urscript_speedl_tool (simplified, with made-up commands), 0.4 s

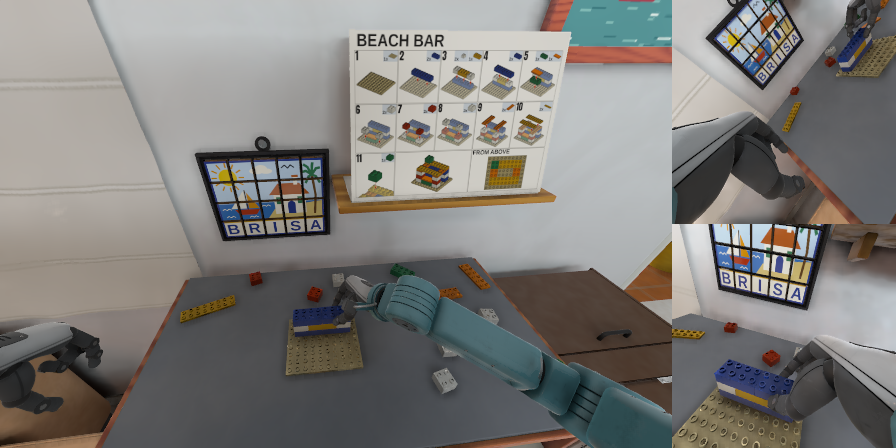R 0 471 347, -52 85 -1, -3 -1 100, 14, tips 13 27 124, 15 66 124, 7 45 63. L -388 394 173, 0 100 0, -15 0 -99, 26, tips 15 -18 124, 15 -75 125, 6 -44 74. Base. Head -16 34. Camera 548, 0 56 83, 100 0 0

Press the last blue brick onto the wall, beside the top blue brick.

right: speedl(in_tool([-0.003, 0.003, 0.015, 0.00, 0.00, 0.00]), a=5)
right: rq_move(255)
right: set_thumb([0.002, 0.001, 0.000])
right: set_index([0.000, 0.002, 0.003])
right: set_middle([0.000, 0.000, 0.000])
left: speedl(in_tool([0.000, 0.000, 0.000, 0.00, 0.00, 0.00]), a=5)
left: rq_move(187)
left: set_thumb([0.000, 0.000, 0.000])
left: set_index([0.000, 0.000, 0.000])
left: set_middle([0.000, 0.000, 0.000])
set_base([0.000, 0.000, -0.002])
set_head([0.00, 0.00])
